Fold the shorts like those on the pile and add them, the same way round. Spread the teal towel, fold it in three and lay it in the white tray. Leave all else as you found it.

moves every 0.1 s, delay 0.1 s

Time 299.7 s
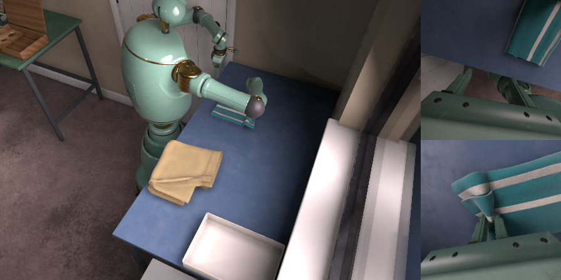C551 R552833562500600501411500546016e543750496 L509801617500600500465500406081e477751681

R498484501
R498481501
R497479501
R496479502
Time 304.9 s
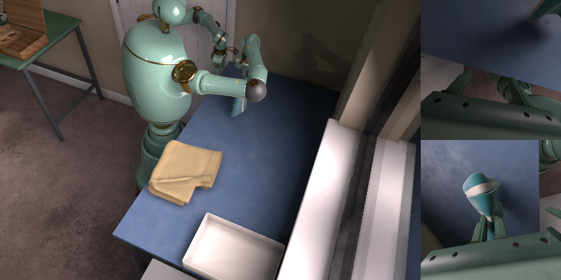C551 R542776568500600500411500546015e541726496 L509801617500600500465500406081e477752681

hold
hold
hold
hold
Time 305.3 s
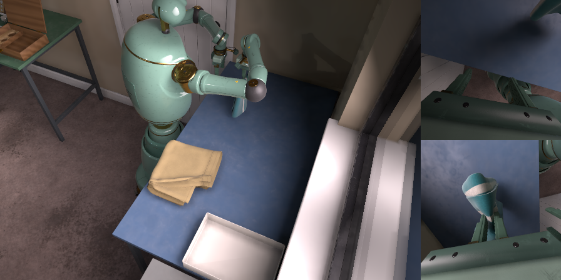C551 R542776568500600500411500546015e541726496 L509801617500600500465500406081e477751681

hold
hold
hold
hold
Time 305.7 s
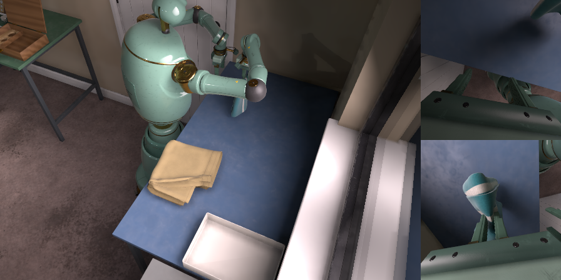C551 R542776568500600500411500546015e541726496 L509801617500600500465500406081e477752681

hold
hold
hold
hold
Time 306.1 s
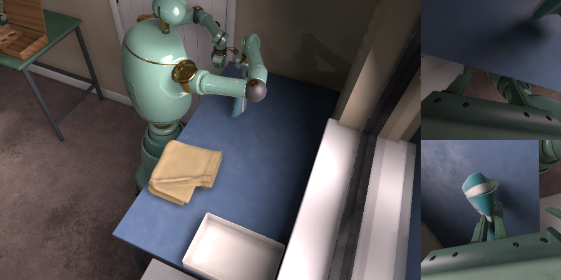C551 R542776568500600500411500546015e541726496 L509801617500600500465500406081e477751681

hold
hold
hold
hold
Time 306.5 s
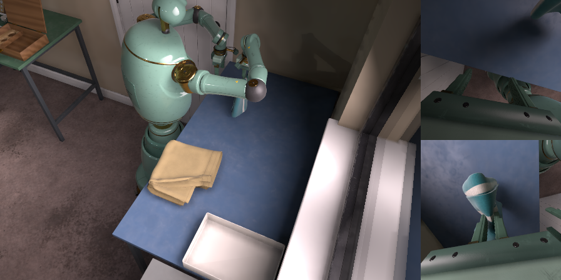C551 R542776568500600500411500546015e541726496 L509801617500600500465500406081e477752681

hold
hold
hold
hold
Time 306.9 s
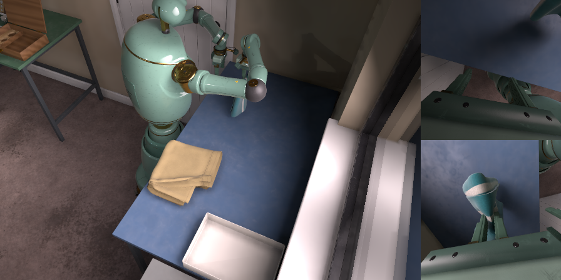C551 R542776568500600500411500546015e541726496 L509801617500600500465500406081e477752681

R500499499
R500498498
R500497495
R500496493499500500500
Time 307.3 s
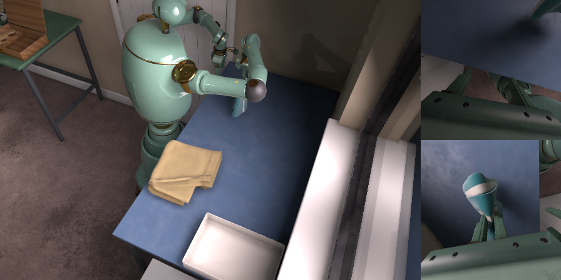C551 R542775567500600500411500546015e541726495 L509801617500600500465500406081e477752681

R501494490
R502493488
R502492486500500499500
R502491483
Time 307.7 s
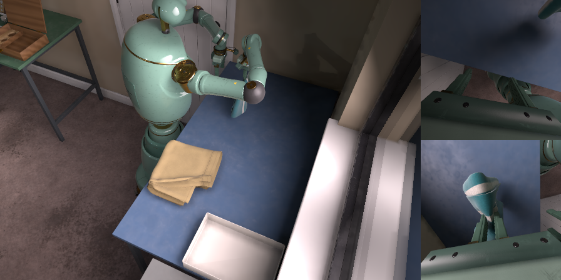C551 R543773563500600499411500546015e539726492 L509801617500600500465500406081e477752681

R502490481499499499500
R502490479
R501490478499500499500
R500491478499500499500
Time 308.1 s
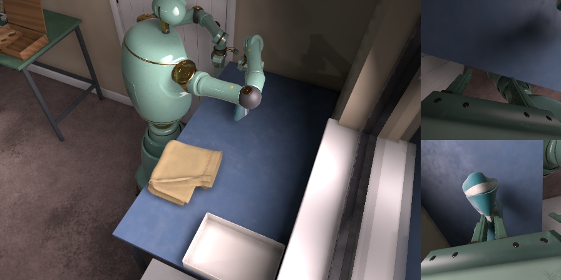C551 R544769555501600499411501545015e535727485 L509801617500600500465500406081e477752681

R500492479499499499500
R500492479
R499493478499500499500
R497495478499500499500
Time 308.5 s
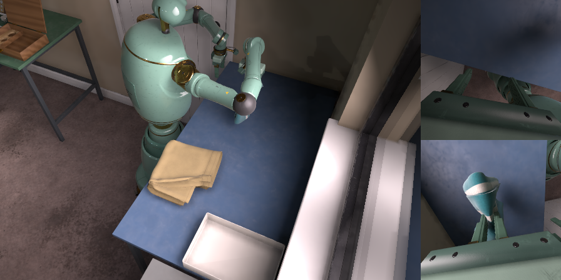C551 R544766546502600499411503545015e529729478 L509801617500600500465500406081e477752681

R496497479499499499500
R496497479
R496497479499500499500
R496498479
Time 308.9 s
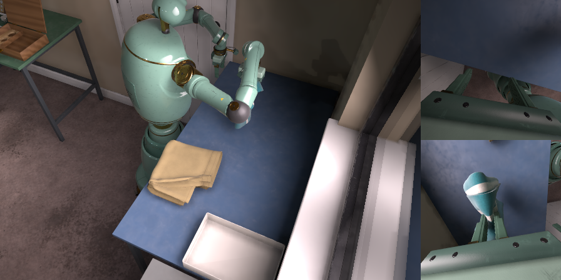C551 R543764536504600498410504544015e523733472 L509801617500600500465500406081e477752681

R495498478
R495498478499499499500
R495497479
R495498479
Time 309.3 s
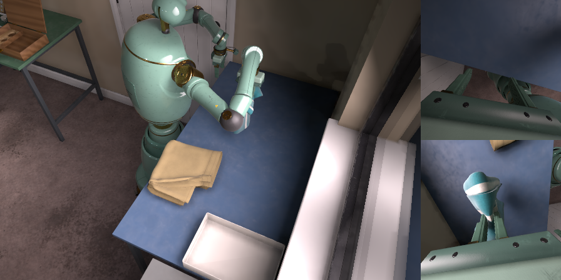C551 R542764527505600498410505544015e517739466 L509801617500600500465500406081e477752681

R495498479
R495498478499499499500
R495498478
R494498477498500499500
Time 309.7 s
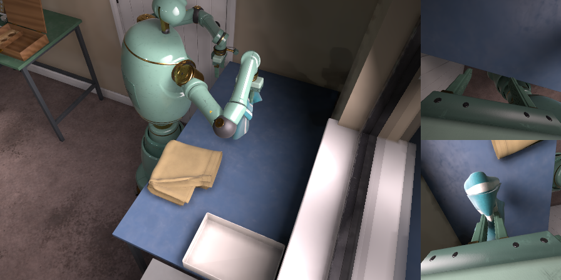C551 R540763517506600498410506543015e509744462 L510801617500600500465500406081e477752681

R494498477
R494499478499499499500
R494499478e473497492
R494499477e471495492
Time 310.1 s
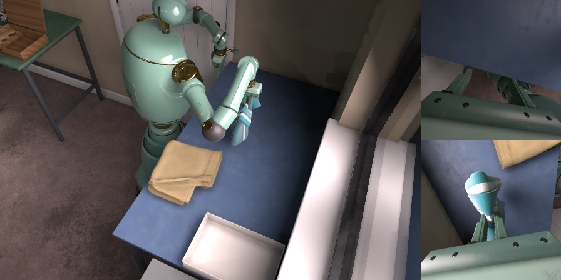C551 R537763507507600496410508542015e499744458 L509801617500600500465500406081e477752681

R493499477e471496493
R493498478500500499500e470495494
R493499478e471494496
R493499478499500499500e471493497
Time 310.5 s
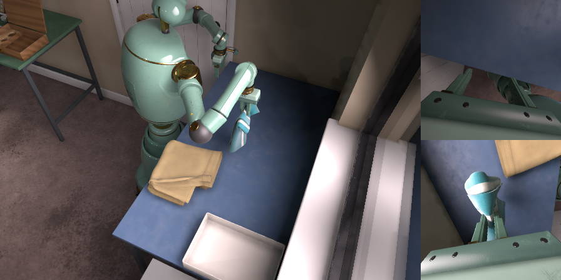C551 R535762497507600496410508542015e486742454 L509801617500600500465500406081e477752681

R493499479e472493498
R494499481499499499500e475494499
R495499484e479494500
R495499486e483493501
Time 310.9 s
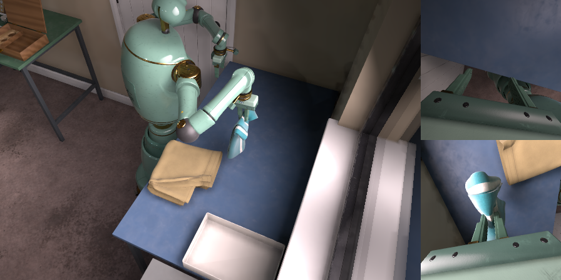C551 R532762488509600495409510541015e474739453 L509801617500600500465500406081e477752681

R496499489e484495500
R496499491500500499500e488497501
R497499494e491497501
R499500497e494496501
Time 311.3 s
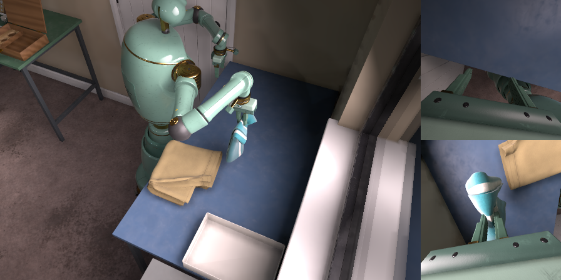C551 R530762483509599495409510541015e468737454 L509801617500600500465500406081e477751681

R500500498
hold
R499499500
hold
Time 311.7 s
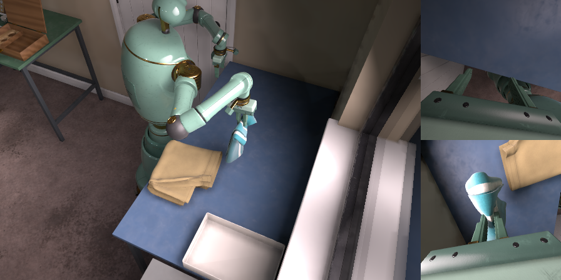C551 R530762482509599495409510541015e466736454 L509801617500600500465500406081e477752681

hold
hold
hold
B496497500
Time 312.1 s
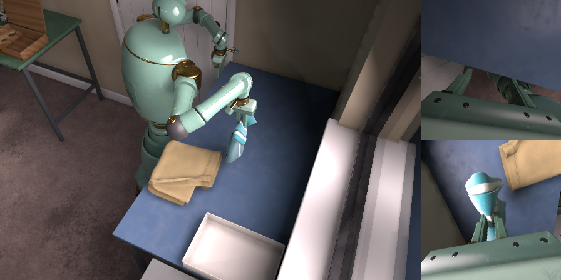C551 R530762482509599495409510541015e466736454 L509801617500600500465500406081e477752681

B489492500
B481486500
B475481500
B471478500
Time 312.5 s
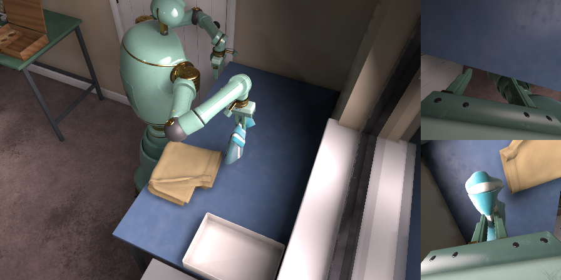C551 R528762477509599495409510541015e464736449 L507801612500600499465500406081e475752676

B469478500
B470478501
B473480501
B479484500
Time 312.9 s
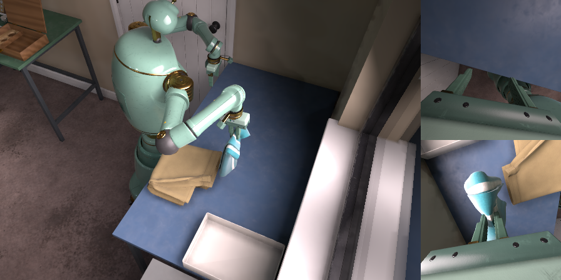C551 R521762462509599495409510541015e458736434 L501801597500600500465500406081e468752662

B486489500
hold
hold
B499500500
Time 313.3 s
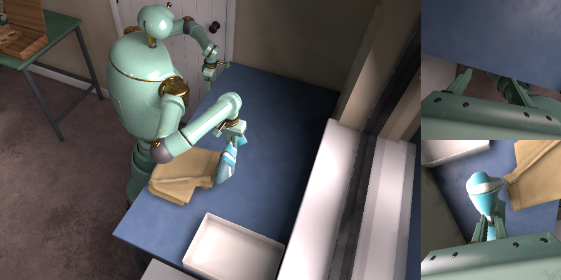C551 R518762455509599496409510541015e455736427 L497801590500600500466500406081e465751654

B498499500
B497498499
B496497499
B496497500
